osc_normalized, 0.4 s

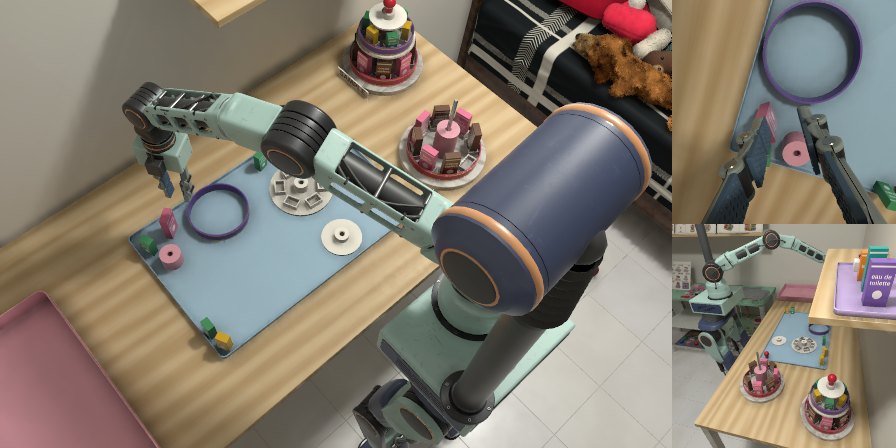R 647 235 158, -1 0 -100, -83 -56 1, 32. Base. Camera -136 499 1374, 36 -34 -87, -66 -75 2

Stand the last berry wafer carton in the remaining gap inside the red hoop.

[0.069, 0.231, -0.202, 0.002, -0.006, 0.112, 0.54, 0.000, 0.000, 0.000]
